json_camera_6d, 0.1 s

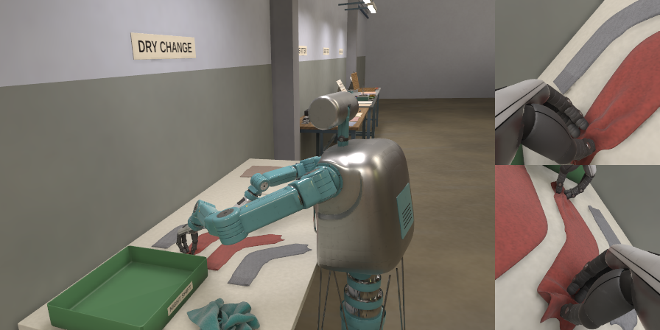R -34 281 1732, 4 96 26, -97 10 -21, 13, tips 15 31 125, 21 60 125, 4 58 125. L -234 343 1539, 4 96 26, 86 10 -51, 14, tips 16 -31 125, 21 -60 125, 4 -59 125. Base. Camera 1539, -5 -96 -26
{"right": {"position": [-0.034, 0.281, 1.732], "rotation": [0.231, 0.245, -0.942, -0.972, 0.102, -0.211], "gripper": 0.013, "thumb": [0.015, 0.031, 0.125], "index": [0.021, 0.060, 0.125], "middle": [0.004, 0.058, 0.125]}, "left": {"position": [-0.234, 0.343, 1.539], "rotation": [0.517, -0.246, 0.820, 0.855, 0.098, -0.509], "gripper": 0.014, "thumb": [0.016, -0.031, 0.125], "index": [0.021, -0.060, 0.125], "middle": [0.004, -0.059, 0.125]}, "base": [0.000, 0.000, 0.000]}

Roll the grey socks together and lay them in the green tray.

{"right": {"position": [-0.036, 0.284, 1.733], "rotation": [0.230, 0.245, -0.942, -0.972, 0.104, -0.210], "gripper": 0.004, "thumb": [0.015, 0.037, 0.124], "index": [0.021, 0.056, 0.125], "middle": [0.004, 0.053, 0.125]}, "left": {"position": [-0.233, 0.345, 1.538], "rotation": [0.517, -0.244, 0.821, 0.855, 0.093, -0.510], "gripper": 0.005, "thumb": [0.016, -0.036, 0.125], "index": [0.021, -0.055, 0.125], "middle": [0.004, -0.054, 0.125]}, "base": [0.000, 0.000, 0.000]}
